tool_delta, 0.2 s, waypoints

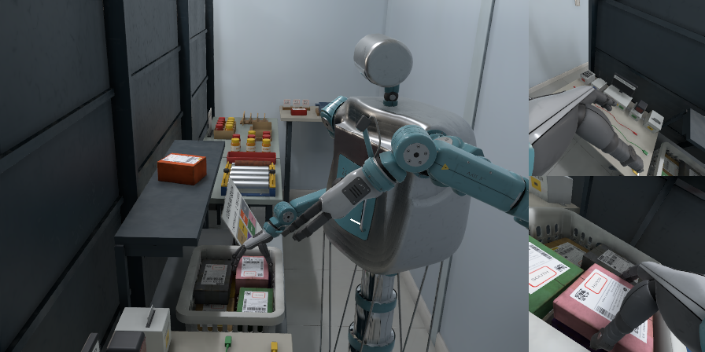R -22 906 1530, -2 96 -27, -100 -1 1, 96, tips 15 -13 121, 21 110 122, 4 110 123. L 99 392 873, -41 62 66, 62 -34 71, 96, tips 15 12 123, 21 -106 124, 4 -106 125. Base. Camera 1751, 1 35 94, 100 -2 0

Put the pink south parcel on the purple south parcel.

R500500499500499500500t500498499i499497501m500500500 L500500500 B500500500
